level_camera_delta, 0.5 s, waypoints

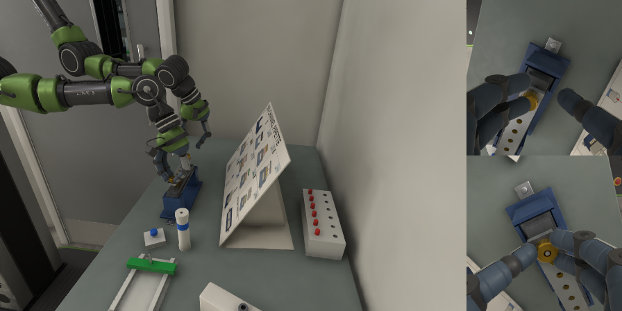R -160 400 614, -11 99 6, -88 -13 45, 11, tips 0 -14 144, 12 13 145, -12 15 146. L -128 379 778, -12 99 -3, 98 12 16, 22, tips 0 20 145, 12 -20 147, -12 -19 146. Base. Camera 533, 1 47 88, 100 -2 0

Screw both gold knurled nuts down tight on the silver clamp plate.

R498500499499642500489t500505498i500496499m500494498 L526501568501356500501t500501501i500500500m500499501 B500500500
